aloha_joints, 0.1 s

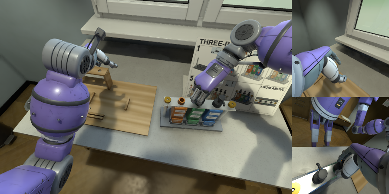R joints 106 50 -97 88 124 -79 -96, 439 -183 170, -1 0 -100, -61 80 0, 25, tips 14 26 124, 24 64 125, 7 66 125, -10 42 56. L joints 42 13 -11 127 1 -93 72, 538 157 244, 44 -44 -78, -71 -71 0, 27, tips 15 -18 124, 15 -76 126, 7 -44 74, -10 -40 66. Torso joints 454. Base. Head 3 54. Camera 149 4 570, 58 3 -81, 5 -100 0
[0.731, 0.219, -0.187, 2.213, 0.012, -1.627, 1.262, 0.28, 0.015, -0.018, 0.124, 0.015, -0.076, 0.126, 0.007, -0.044, 0.074, -0.010, -0.040, 0.066, 1.857, 0.868, -1.700, 1.539, 2.163, -1.377, -1.678, 0.26, 0.014, 0.026, 0.124, 0.024, 0.064, 0.125, 0.007, 0.066, 0.125, -0.010, 0.042, 0.056, 0.454, 0.000, 0.000, 0.000, 0.051, 0.948]

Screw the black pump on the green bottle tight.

[0.729, 0.219, -0.188, 2.213, 0.011, -1.626, 1.263, 0.28, 0.015, -0.018, 0.124, 0.015, -0.076, 0.126, 0.007, -0.044, 0.073, -0.010, -0.040, 0.066, 1.859, 0.971, -1.718, 1.653, 2.148, -1.171, -1.431, 0.10, 0.015, 0.041, 0.120, 0.023, 0.058, 0.123, 0.006, 0.058, 0.122, -0.010, 0.041, 0.057, 0.455, 0.000, 0.000, 0.000, 0.049, 0.946]
